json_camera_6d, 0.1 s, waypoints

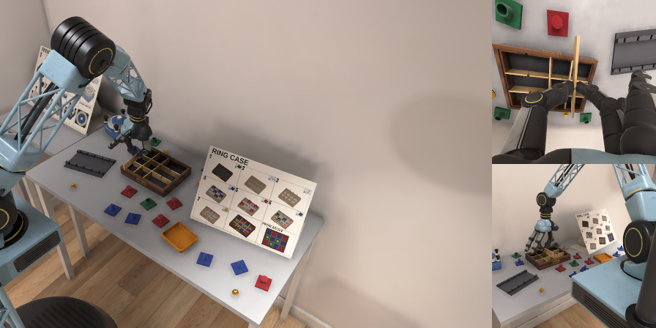R -449 -45 1612, -19 72 66, -89 -42 20, 0, tips 0 -10 175, 30 108 170, 0 10 178, -30 101 174. Camera 1987, 11 -75 -65
{"arm": {"position": [-0.449, -0.045, 1.612], "rotation": [-0.422, 0.551, -0.720, -0.886, -0.419, 0.198], "gripper": 0.000, "thumb": [0.000, -0.010, 0.175], "index": [0.030, 0.108, 0.170], "middle": [0.000, 0.010, 0.178], "ring": [-0.030, 0.101, 0.174]}}

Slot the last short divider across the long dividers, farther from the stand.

{"arm": {"position": [-0.363, -0.022, 1.615], "rotation": [-0.493, 0.510, -0.705, -0.847, -0.466, 0.255], "gripper": 0.000, "thumb": [0.000, 0.007, 0.167], "index": [0.030, 0.108, 0.170], "middle": [0.000, -0.017, 0.163], "ring": [-0.030, 0.100, 0.174]}}
